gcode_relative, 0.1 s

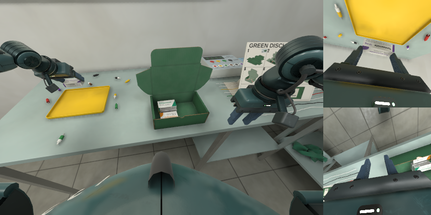R 333 -253 147, 10 0 -100, 1 100 0, 40. L 584 431 145, 62 8 -78, -14 99 0, 79. Base. Head 0 46. Camera 110 0 439, 70 0 -72, 0 -100 0

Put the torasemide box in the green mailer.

T2 G91 G1 X-10.0 Y-22.9 Z3.2 A0.0 B0.0 C0.0 S76.3
